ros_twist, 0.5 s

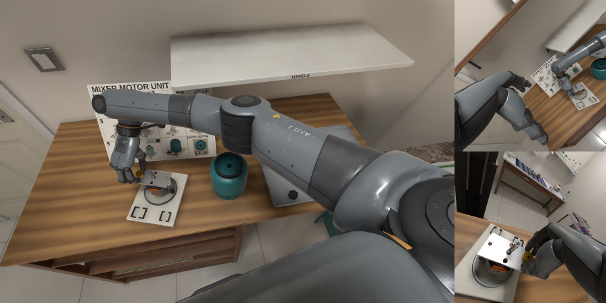R 525 130 1028, 0 0 -100, -78 63 0, 24, tips 17 25 123, 25 66 124, 6 67 124, -13 40 67. L 390 331 1486, 0 1 -100, -94 34 0, 96, tips 17 13 122, 29 -106 123, 6 -107 125, -18 -107 121. Base. Head -20 54. Camera 120 -22 1590, 56 -20 -80, -34 -94 0

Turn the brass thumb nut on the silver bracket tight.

right_twist: {linear: {x: 0.001, y: 0.000, z: -0.002}, angular: {x: 0.01, y: 0.00, z: -0.66}}
right_gripper: {position: 0.003}
right_thumb: {thumb_x: 0.003, thumb_y: 0.030, thumb_z: -0.008}
right_index: {index_x: -0.002, index_y: -0.012, index_z: -0.004}
right_middle: {middle_x: 0.000, middle_y: -0.011, middle_z: -0.004}
right_ring: {ring_x: 0.000, ring_y: 0.000, ring_z: -0.006}
left_twist: {linear: {x: 0.000, y: 0.000, z: 0.000}, angular: {x: 0.00, y: 0.00, z: 0.00}}
left_gripper: {position: 0.096}
left_thumb: {thumb_x: 0.000, thumb_y: 0.000, thumb_z: 0.000}
left_index: {index_x: 0.000, index_y: 0.000, index_z: 0.000}
left_middle: {middle_x: 0.000, middle_y: 0.000, middle_z: 0.000}
left_ring: {ring_x: 0.000, ring_y: 0.000, ring_z: 0.000}
cmd_vel: {linear: {x: 0.000, y: 0.000}, angular: {z: 0.000}}
head: {pan: 0.00, tilt: 0.00}
